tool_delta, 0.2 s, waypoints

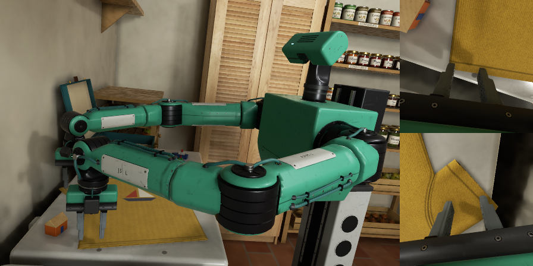R -370 442 910, 0 100 0, -96 1 -28, 41. L -218 437 641, -1 100 0, 96 1 28, 37. Base. Camera 473, 3 24 97, 99 -11 0

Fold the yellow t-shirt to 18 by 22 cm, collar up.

R499500507501499499500 L500500506 B500500500
